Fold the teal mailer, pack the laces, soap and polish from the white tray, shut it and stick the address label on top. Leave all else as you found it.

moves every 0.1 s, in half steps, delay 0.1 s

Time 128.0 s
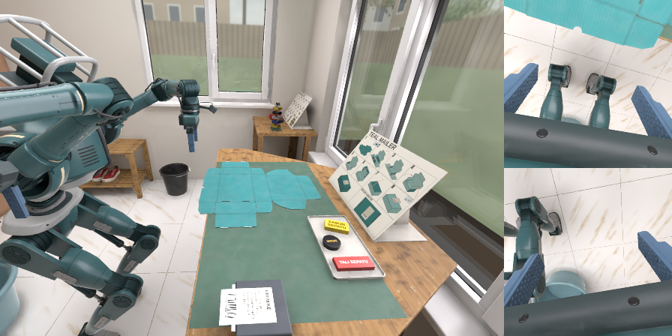C526 R384579332501600500513500401110e409528402 L444583466501600500512500401110e399539526

hold
B505501500
B517503500
B533507500
B546509500
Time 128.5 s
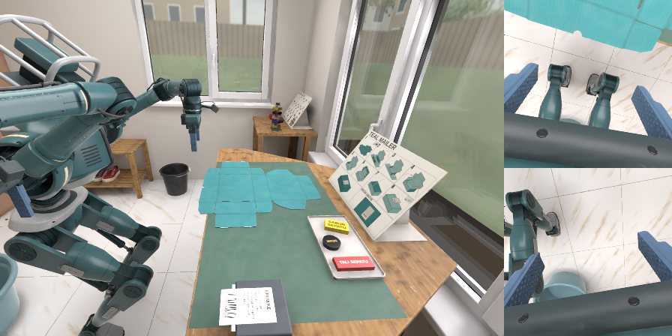C526 R388579333501600500513500401110e411528403 L448582468501600500512500401110e402539527

B553510500
B551510500
B542509500
B528506500
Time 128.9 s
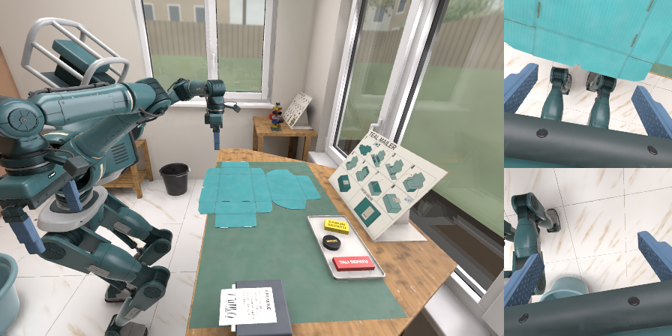C526 R411579340500600500513500401110e435528411 L471583475501600500512500401110e426539534

hold
hold
hold
hold
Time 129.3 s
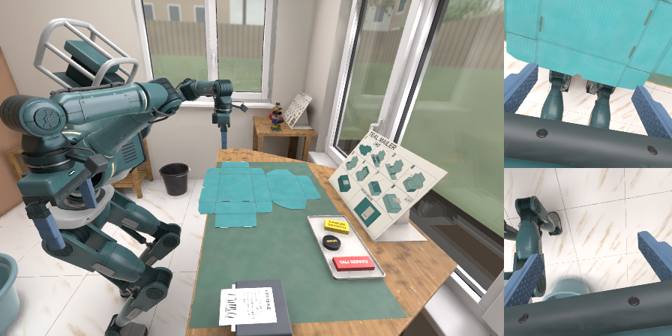C526 R413579341501600500513500401110e438528412 L473583476501600500512500401110e428539535

hold
hold
R496500495498500501500 L501506502
R483498475488506508500 L518538511500502500500
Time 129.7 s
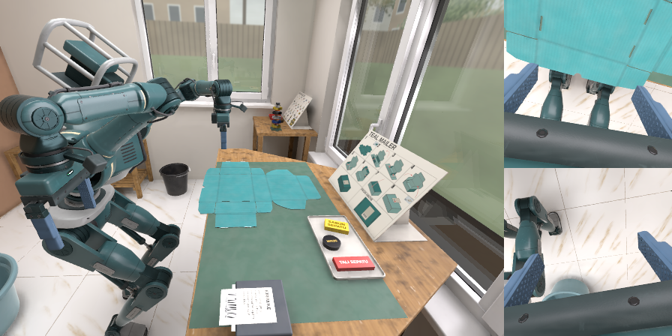C526 R413579341500600500513500401110e438528412 L473583476501600500512500401110e428539535

R467494450475512517500 L534574521
R443480422460518530500 L544592526500504500500
R421464404446522539500 L544592526500504500500
R413440403440522544500 L542590527500504500500
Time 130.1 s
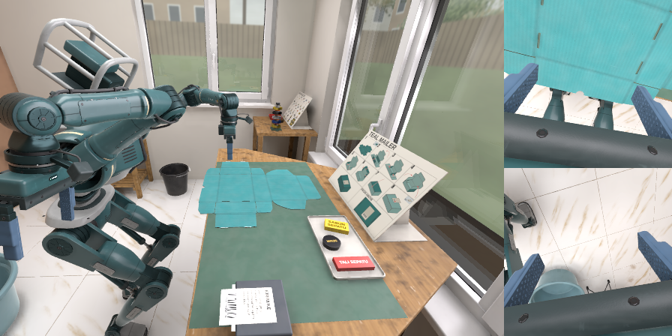C526 R402575326480595474503474403110e443535408 L481600481501600500510500400110e432549537

R413420416439520546500 L542590527500504500500
R418400431440518547500 L541588525500504500500
R426386448443516547500 L536576519e512536492
R437374465443514547500 L527558516500502500500
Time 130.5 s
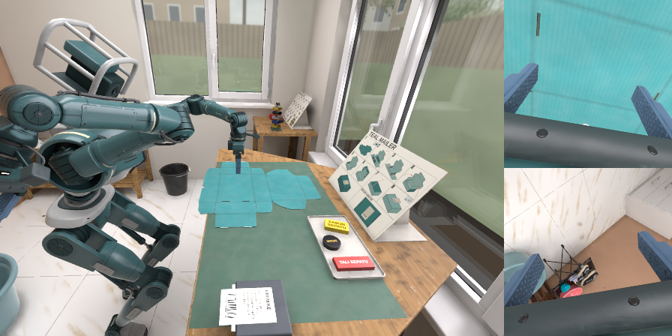C526 R385555311449565444505438422110e449546402 L490618486500600500507500400110e435559537

R449364481444512546500 L519540513
R463362500449512545500e514548483 L508520506
R474360512450512546500
R487358527452510545500
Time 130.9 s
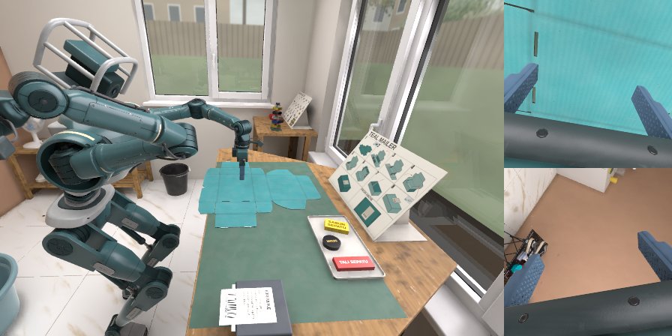C526 R376527309429521433524417450110e452556398 L492624488500600500507500400110e435561536

R499362541453508544500
R511368552456508541500 L500500500
R520372562457510543500
R529382570459510541500
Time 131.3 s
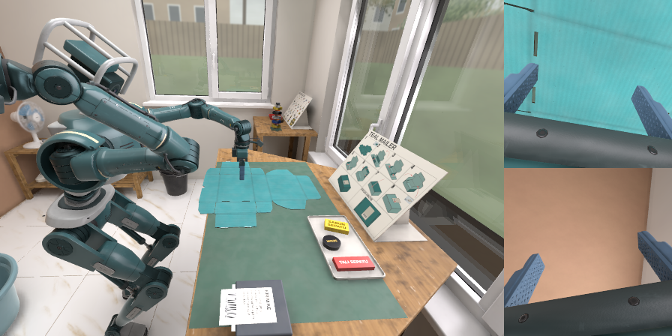C526 R378498319425477438547415475110e454565393 L492624488500600500507500400110e435561536

R534392579459510538500
R542398588459510538500
R552406593462510539500
R559418597463510537500
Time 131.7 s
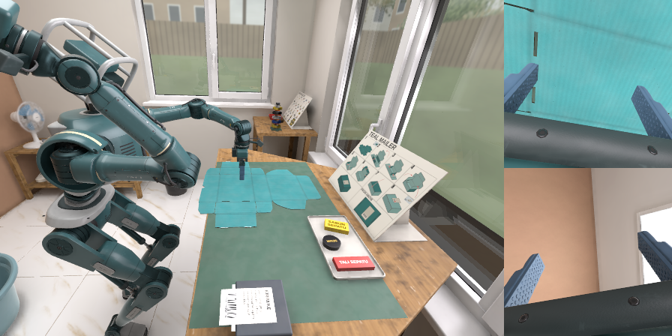C526 R386477337433441455568427494110e454573388 L492624488500600500507500400110e435561536

R563426602462510536500
R565438605464510534500
R569446610464510534500
R573458611464512532500
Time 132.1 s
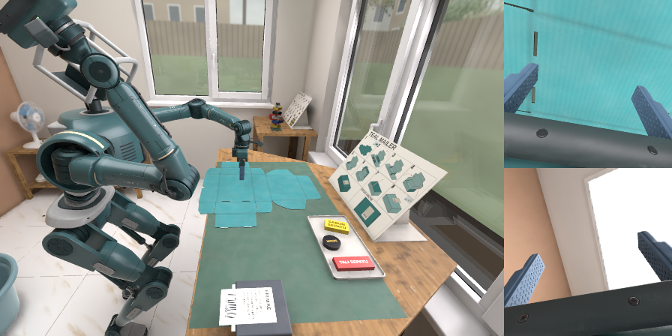C526 R400463360449417478584446506110e453579384 L492624488500600500507500400110e435561536

R575470610464512532500
R578482610465512530500
R579490614465512530500
R582500612465512530500
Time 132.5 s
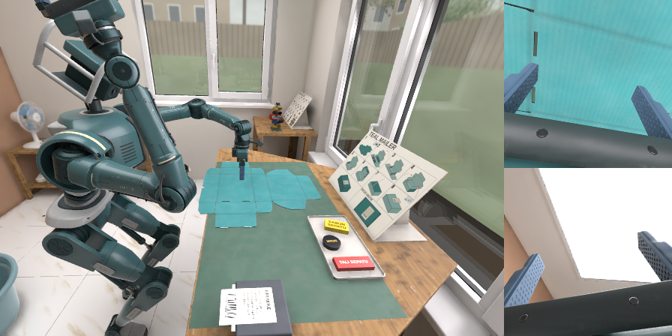C526 R416458384468406505594468509110e451584377 L492624488500600500507500400110e435561536

R582510609465512530500
R584522608464512529500
R582530606464512529500
R584540602464512529500
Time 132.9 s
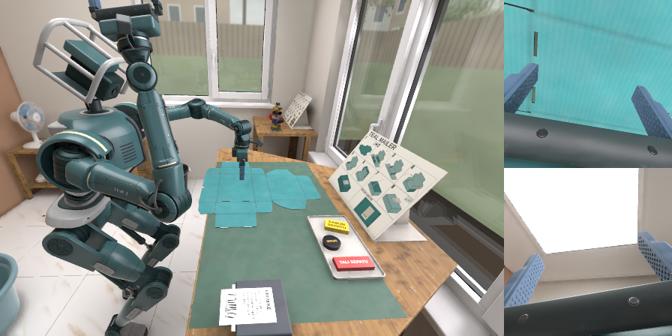C526 R433462406489405531599491506110e448587371 L492624488500600500507500400110e435561536

R584550599466512527500
R584560594464512526500
R581568586464512526500e479494455
R580578579464512526500e478498453
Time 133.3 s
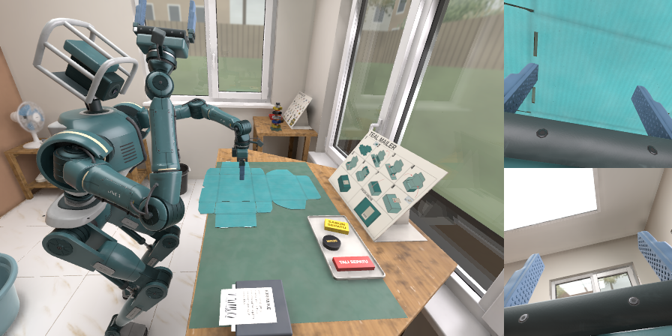C526 R451474427510416554599510497110e445587363 L492624488500600500507500400110e435561536

R579586575466512527500e480494462
R575592567467510526500
R571598563467510526500
R569604554466508527500
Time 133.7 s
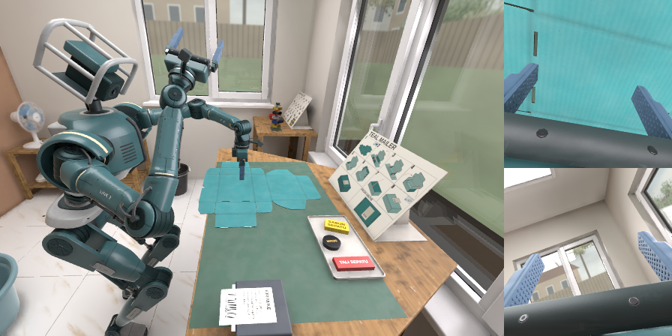C526 R467493442530436571595527485110e441587356 L492624488500600500507500400110e435562536

R558612548464508529460
R526624536459510536460
R491632529455510542460
R472634522452510545460
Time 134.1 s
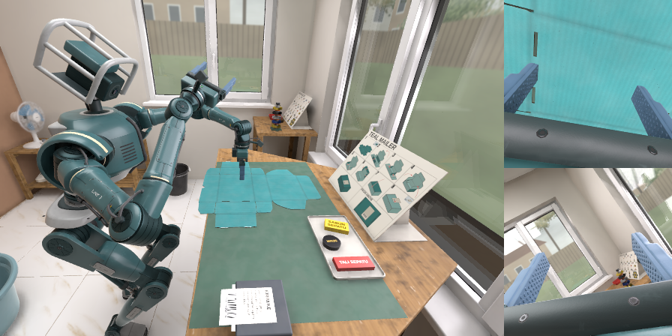C526 R473519450547467582585543469088e436584348 L492624488500600500507500400110e435562536

R469638522450510546462
R469640519450510546500
R469632516453510544500
R481580509470506526500
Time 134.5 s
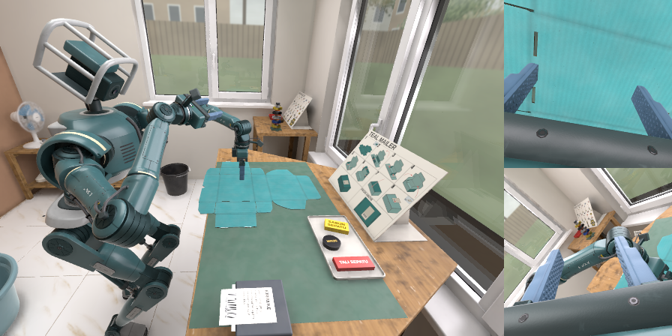C526 R467547454556514582566553446052e434579345 L492624488500600500507500400110e435562536

R493528504488502511500
hold
hold
hold
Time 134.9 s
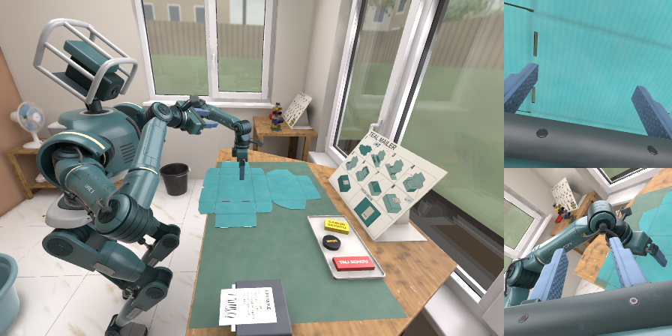C526 R466551455556521580563553443050e435578346 L492624488500600500507500400110e435562536

hold
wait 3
R485556508479504518500
R471612512461510537500
R462636514452512545500e537476545
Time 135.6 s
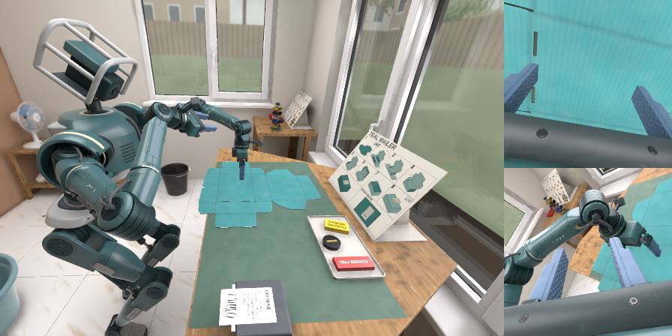C526 R463562456555538574554552434050e438576349 L492624488500600500507500400110e435562536

R461636510450512546500
R460636509449510548500
R457634508449510548500
R458626507452510545500
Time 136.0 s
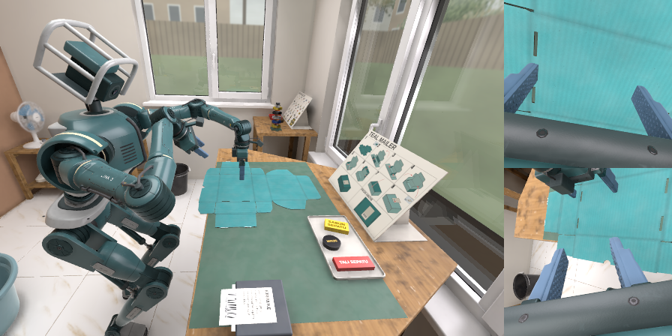C526 R455591459540578549532538413050e446574362 L492624488500600500507500400110e435562536

R457624508452510545500
R458620507453510544500
R458614507455510542500
R467590505465508533500
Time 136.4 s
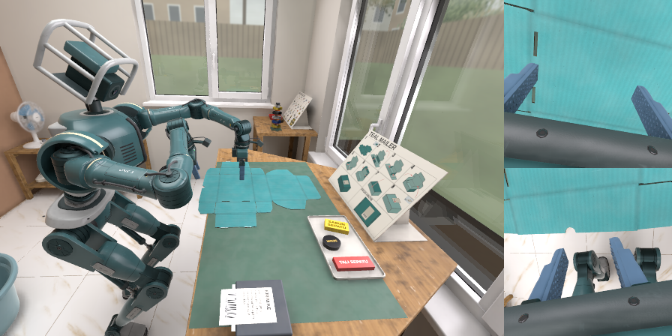C526 R446617460513598516517513402050e452579379 L492624488500600500507500400110e435562536

R477562504474506522500
R489530502486502512500
R496508501
hold
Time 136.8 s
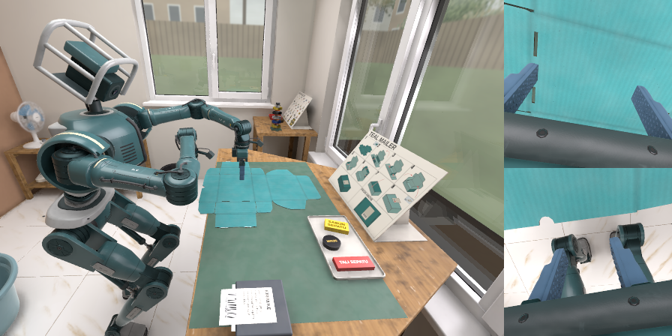C526 R442625461503600503514503401050e453582386 L492624488500600500507500400110e435562536

hold
R501500502497508481500 L503528503500502500500
R500504503491514463500e508462533 L504554505
R499524511489516454500e509454559 L501562504e502518499
R499544517489516457500e504462574 L500552503e505520496
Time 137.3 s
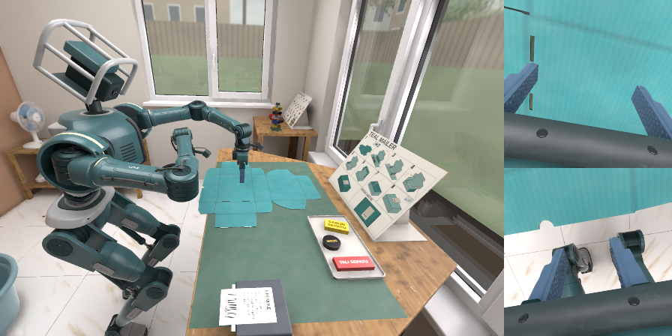C526 R442626461520598499507497400050e454576392 L493631488500600500506500400110e436565536

R506552510491514465500e498472565 L500542500e501526502
R514544501493510474500e501484544 L500534500e503520497
R511526498497506487500 L500530500e500514500
R506510500
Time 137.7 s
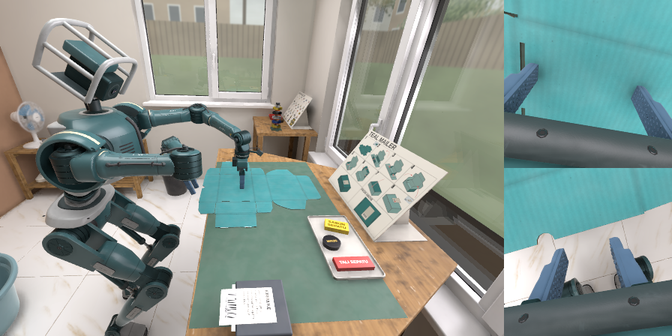C526 R444636463542590490497490401050e454573402 L492636488501600500506500400110e436567536

hold
hold
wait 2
R506502500500500500500
R507504499
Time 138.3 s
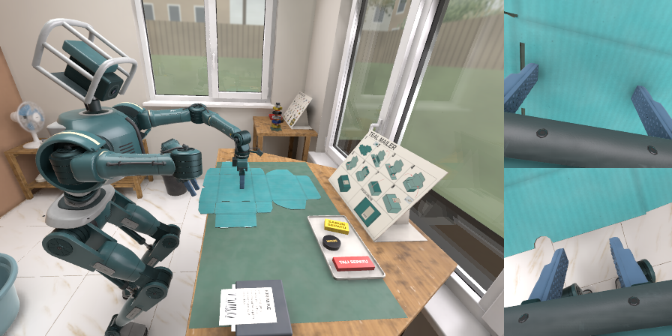C526 R444636463542590490496490401050e454573402 L492636488501600500506500400110e436567536

hold
hold
hold
R507514499 L500532500
R514522498
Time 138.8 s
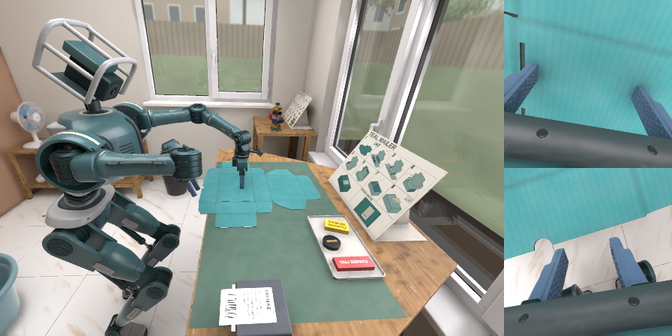C526 R444636463543590490496491401050e454573402 L492636488501600500506500400110e436567536

R520514499 L500534500
R524496500
R520476501500500500500
R521460503502500496500
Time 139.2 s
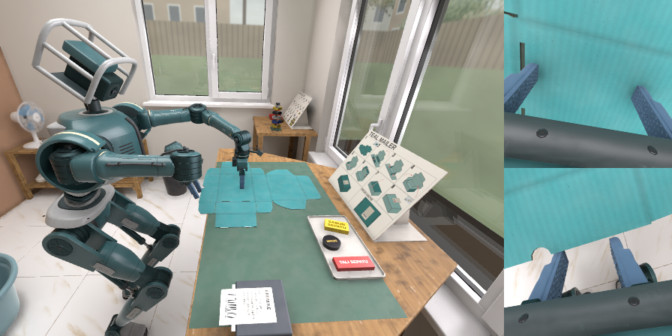C526 R447638462542590490497490401049e454573400 L493635488501600500506500400110e436567536

R524448500
R531444496500502494500
R548452488504500489500
R562466480507498486500
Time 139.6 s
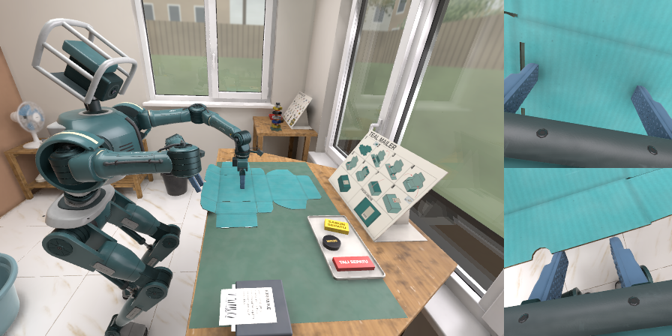C526 R451628462544589490497491400050e454566397 L493636488501600500506500400110e436567535

R571478472506500489500
R570490471505500493500
R569498469
R564506470
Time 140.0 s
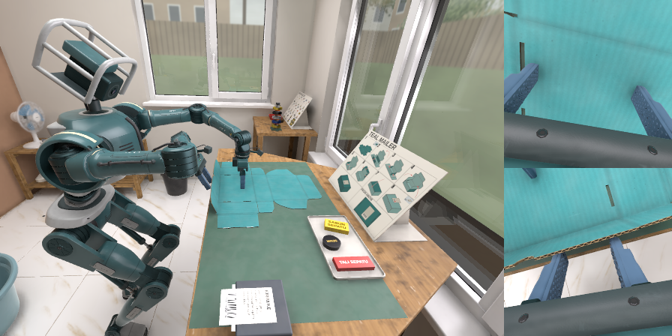C526 R464624457550587495499495400050e453565386 L493636488501600500507500400109e436567535

R557516477
R548524485500502500500
R539524493
R527522495
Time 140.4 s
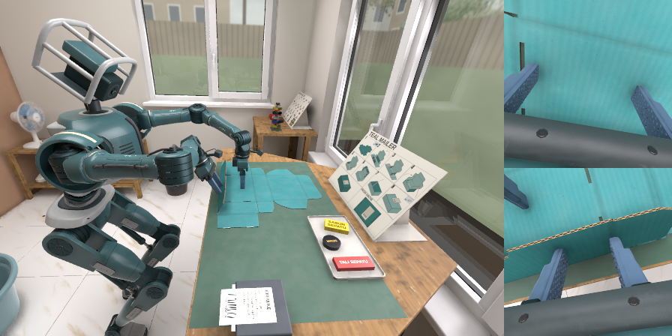C526 R474626453550587496499496400050e452567381 L493636488501600500507500400109e436567535

hold
R506506495498502501500
R485492486500502506500
R465478475502500511500
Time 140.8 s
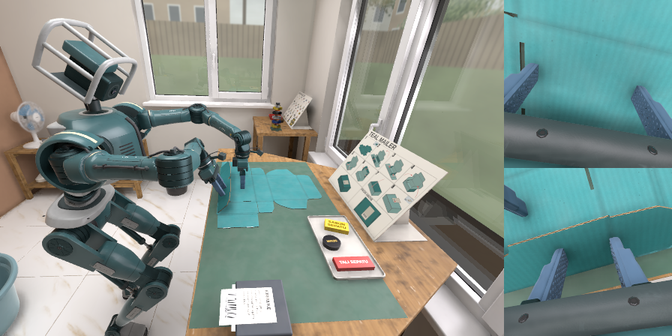C526 R475627453550587496499496400050e452567380 L493636488501600500507500400109e436567535

R442482455502500517500
R436494442502500517500
R456504459501500513500
R484504485
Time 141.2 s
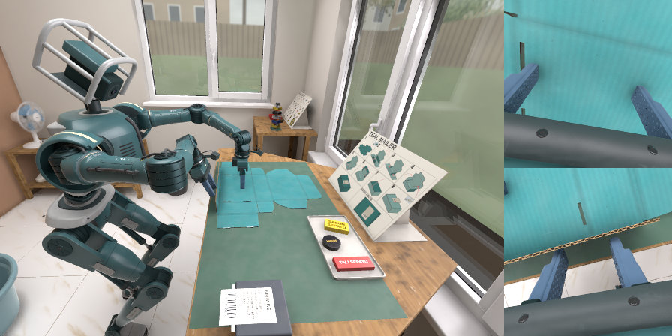C526 R463624443541591498500498400050e449566369 L493636488501600500507500400109e436567536

hold
hold
R502510469502496496500
R499518438503492492500
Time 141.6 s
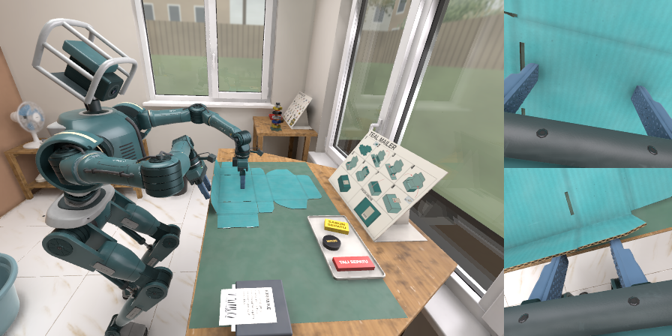C526 R462624442540592498500498400050e448566367 L493636488501600500507500400109e436567535

R497522420504490489500
R501518428502490490512
R521506445500494494500
R543492465499498498516
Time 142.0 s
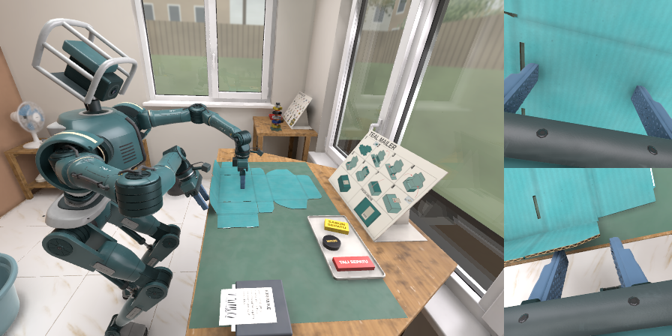C526 R462628426547588503507500400058e438569349 L493636488501600500507500400109e436567535

R559484483
R563484496
R560484517
R556484536
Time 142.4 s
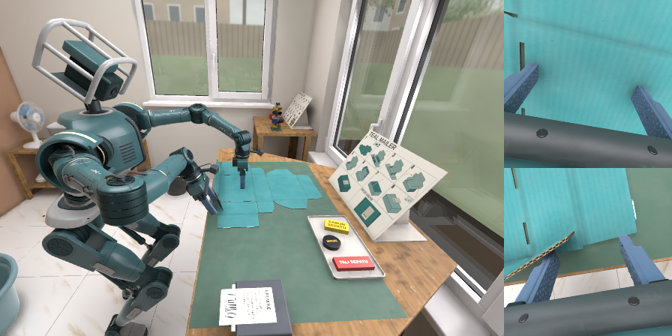C526 R472625423547588503508500400070e436568348 L493636488501600500507500400109e436567535

R537486555
R518488564
R499492559
R485496550
